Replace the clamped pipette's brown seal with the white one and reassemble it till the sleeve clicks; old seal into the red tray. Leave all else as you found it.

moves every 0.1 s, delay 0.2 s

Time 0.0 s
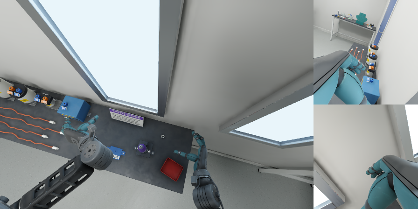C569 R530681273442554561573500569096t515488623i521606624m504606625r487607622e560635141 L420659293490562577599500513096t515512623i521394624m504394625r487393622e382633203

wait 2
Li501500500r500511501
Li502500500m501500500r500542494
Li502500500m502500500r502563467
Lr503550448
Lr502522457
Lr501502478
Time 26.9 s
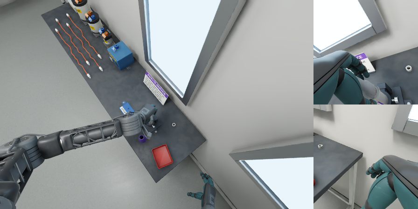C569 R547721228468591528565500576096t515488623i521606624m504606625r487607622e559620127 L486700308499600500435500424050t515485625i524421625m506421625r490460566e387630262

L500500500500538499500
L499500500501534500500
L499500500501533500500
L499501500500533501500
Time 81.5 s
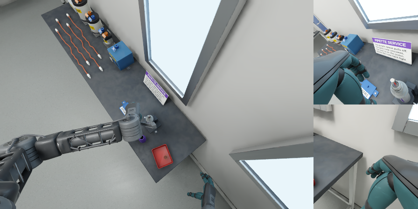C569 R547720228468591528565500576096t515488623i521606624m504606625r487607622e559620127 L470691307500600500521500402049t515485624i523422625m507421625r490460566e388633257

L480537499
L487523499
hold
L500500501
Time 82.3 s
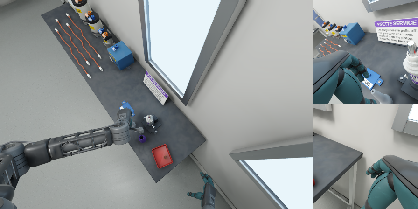C569 R547720228468591528565500576096t515488623i521606624m504606625r487607622e559620127 L458707306500600500521500402049t515485624i523422625m507421625r490460566e382631252

L501537501499500500500t500494500i500502500m500502500r500500499
L500540500t500498500r500501500
L500537500t500495500i500502500m500503500r500500499
L501532500t500501500m500501500r500500501
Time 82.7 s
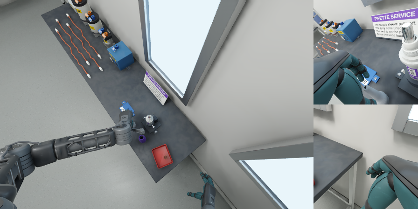C569 R547721228468591528565500576096t515488623i521606624m504606625r487607622e559620127 L458720307500600500520500402045t515482624i523423625m507422625r490460566e387635251

L501526500
L500520500e508505501
L499511500
hold
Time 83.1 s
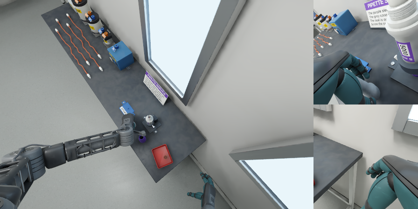C569 R547721228468591528565500576096t515488623i521606624m504606625r487607622e559620127 L458732306500600500520500402043t515482624i523424625m507424625r490460566e391639250

hold
Lt500495500i500504500m500505500
hold
Li500504500m500505500
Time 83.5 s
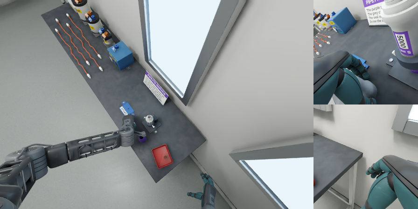C569 R547720228468591528565500576096t515488623i521606624m504606625r487607622e559620127 L458735307500600500520500402043t515482624i523424625m507424625r490460566e392639250

Lt500496500i500504500m500505500
Lt500496500i500504500m500505500
Lt500496500i500504500m500505500
Lt500501500i500504500m499500500
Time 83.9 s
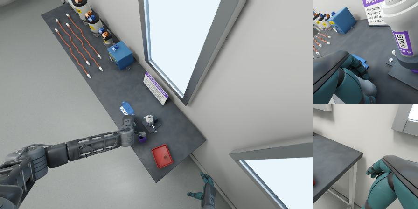C569 R547720228468591528565500576096t515488623i521606624m504606625r487607622e559620127 L458735306500600500520500402033t515478624i523429625m507430625r490460566e392639250

Li500504501
Li500504501
Li500505500
Lt500496499i500502499m501502499r500500499
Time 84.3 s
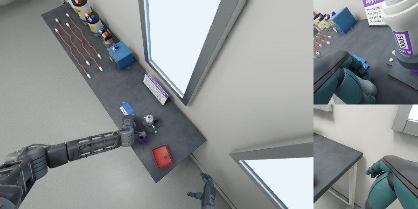C569 R547720228468591528565500576096t515488623i521606624m504606625r487607622e559620127 L458734307500600500520500402031t515478625i523433626m506432625r490460566e392639250

Lt501490498i500503498m500504499r500500498
Lm500503499r500500497
Lr500500497
Lt501491499i499505499m500504499r500500497
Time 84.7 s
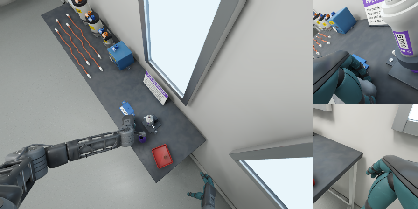C569 R547720228468591528565500576096t515488623i521606624m504606625r487607622e559620127 L458735306500600500520500402028t515477624i524435625m506433625r490460566e392639250

Lt501490498r500500497
Lr500500497
L500496500r500500497
L500478500r500499497
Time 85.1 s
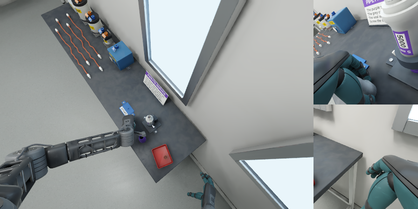C569 R547720228468591528565500576096t515488623i521606624m504606625r487607622e559620127 L458735307500600500520500402027t515476624i524435625m506433625r490460562e392639250

L499458500
L498448500e478483505
L500446500t500489498i499507498m500505498r500499498e480483507
L504447501t500488497m500506498e486486508
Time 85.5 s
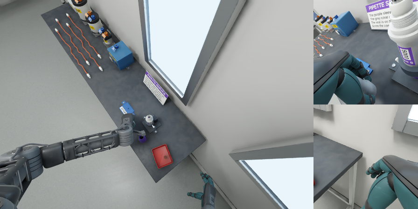C569 R547720228468591528565500576096t515488623i521606624m504606625r487607622e559620127 L458725306500600500520500402027t515476624i524435625m506433625r490459558e388636251

L508450500t501486497i499508498m500507498r500499499e492491508
L515452501r500499499e500496509
L522455501e510502511
L530462502e520508512
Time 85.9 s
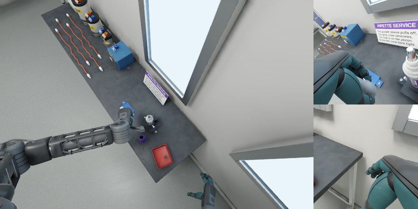C569 R547721228468591528565500576096t515488623i521606624m504606625r487607622e559620127 L460703307500600500521500402026t515476624i524436625m506433625r490458556e382630254

L537471502t501488497i499506498m500505498e530514513
L545483503t501491498i499505498m500504498e540517513
L546493503e544517512
L531498502i499505499
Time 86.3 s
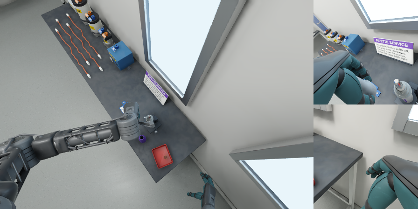C569 R547721228468591528565500576096t515488623i521606624m504606625r487607622e559620127 L472687307500600500521500402026t515476624i524436625m506434625r490457555e390633259

L511500500m500504499
hold
hold
L500509500500499500500
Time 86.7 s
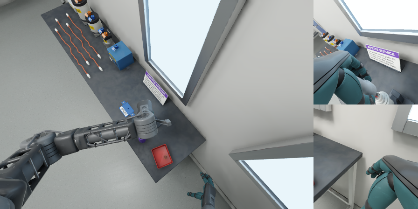C569 R547720228468591528565500576096t515488623i521606624m504606625r487607622e559620127 L485685308500600500521500402027t515476624i524436625m506433625r490457555e402638262

L500518500500496500500
L500522500500493500500
L501519501500490499500
L500516501500483499500
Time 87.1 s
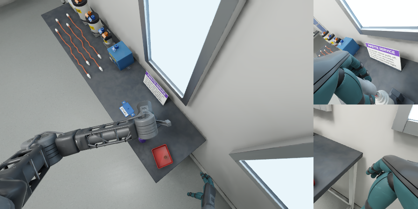C569 R547720228468591528565500576096t515488623i521606624m504606625r487607622e559620127 L485689308499600500523500403027t515476624i524436625m506433625r490457555e403639261

L500515500500476500500
L500514500500471500500e531511492
L499515499499470500500t502488498m500505499e531509493
L498515497499480501500t502486497i499504499
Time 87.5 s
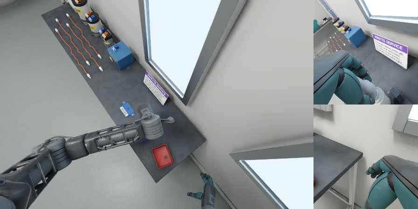C569 R547721228468591528565500576096t515488623i521606624m504606625r487607622e559620127 L485695309500600500546500411027t514476624i524437625m506434625r490457555e410643257

Lt500485496i499505498m500505498
Lt499486497
L498501499t498486497
L498501499500504500500
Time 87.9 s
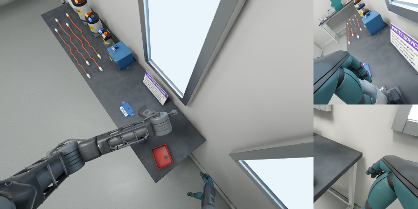C569 R547721228468591528565500576096t515488623i521606624m504606625r487607622e559620127 L485699308500600500569500428025t517476624i524438625m506434625r490457555e419646255

L499501500500525500500
L499501500501548501500
L499501499502560501500e442474518
L499502499502562501500
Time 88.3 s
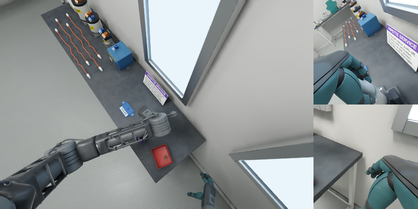C569 R547721228468591528565500576096t515488623i521606624m504606625r487607622e559620127 L486700309501600500559500419025t516476624i524438625m506434625r490457555e415645256

L499501499502562501500
L499501498502562501500e458459524
L498501498502558500500t497485496i499503499m500504499
L498501498502553500500
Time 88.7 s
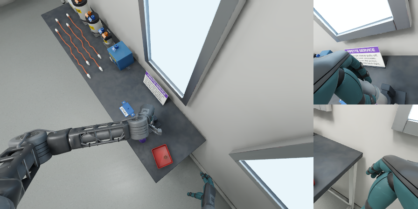C569 R547721228468591528565500576096t515488623i521606624m504606625r487607622e559620127 L486700308500600499465499406025t517477625i524439624m506435624r490457555e389628267

L498501499503546499500
L498501499503537499500t496485496
L498501500502530499500
L498502500502528499500
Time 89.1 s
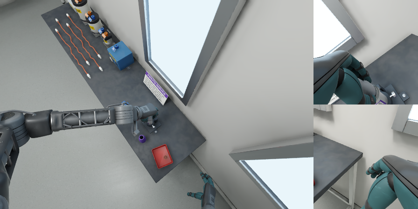C569 R547720228468591528565500576096t515488623i521606624m504606625r487607622e559620127 L486700308499600498412498453026t517477624i523438624m506435625r490457555e385614278

L498502500503528499500
L497502501503528499500
L497502501502527498500t495485496
L498502502502527498500
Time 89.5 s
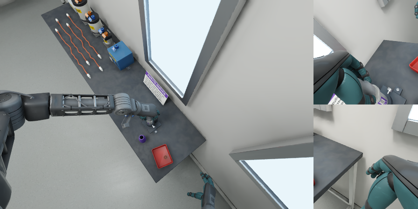C569 R547720228468591528565500576096t515488623i521606624m504606625r487607622e559620127 L485700307498600498400498492026t517477624i523438624m506435625r490457555e390604288

L498502502503527498500e506514496
L498502502503533498500e510523493
L498503502502545498500t494485496i500504499
L498503503501554497500
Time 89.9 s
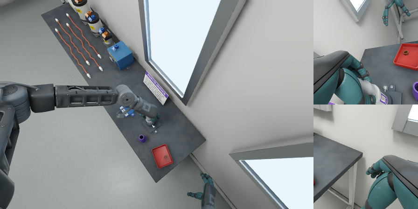C569 R547721228468591528565500576096t515488623i521606624m504606625r487607622e559620127 L485700307498600499403498526026t517477624i523438624m506435625r490457555e393605289

L498503503501559497500
L498504503501561498500e550501514
L498504503501562498500e551497513
L499504502500562498500t493486496e549496509
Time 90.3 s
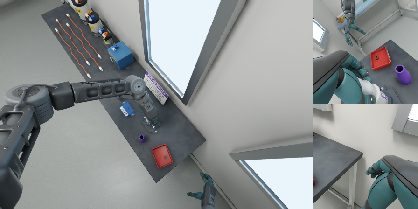C569 R547721228468591528565500576096t515488623i521606624m504606625r487607622e559620127 L484700307498600500446499584026t516476624i524438625m507434625r490457555e407610292

L499504502499562498500e544495506
L499505501499562498500e539493505
L500505501499562499500e532489504
L500505500498552499500t497492499i499503500m500504499e523489503
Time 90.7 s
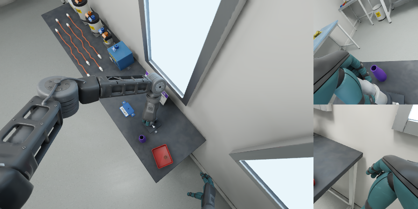C569 R547721228468591528565500576096t515488623i521606624m504606625r487607622e559620127 L484699308498600501532499595025t515476624i524437625m507434625r490457555e428608297

L500505499497529499500t500499500i500501500m500501500
L499505498498510499500t501502500i500498500m500498500
Lt500503500i500496500m500496500
L499504499498501500500t499504500i500495500m500496500
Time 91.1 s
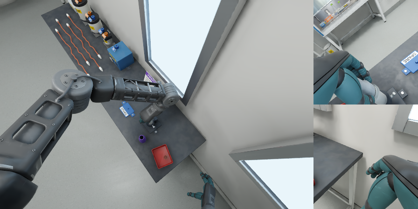C569 R547721228468591528565500576096t515488623i521606624m504606625r487607622e559620127 L484699309499600502585500553026t515477624i524438625m507433625r490457555e437604299

L499504499i500497500m500497500
Lt500501500i500495500m500498500r500501502
Lt500499500i500495500r500501505
L499504499499491499500t500505500i499490500m500492500r500503506
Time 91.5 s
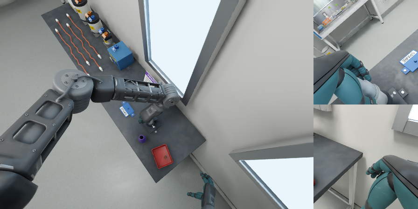C569 R547721228468591528565500576096t515488623i521606624m504606625r487607622e559620127 L484699309499600501586500551035t515481624i525433625m507429625r490457555e437604299

L501504499499468499500i499492500r500502506
L501504499498448500500i499494500r500501505
L501503499498440500500r500500504e473511496
L501503500498438500500
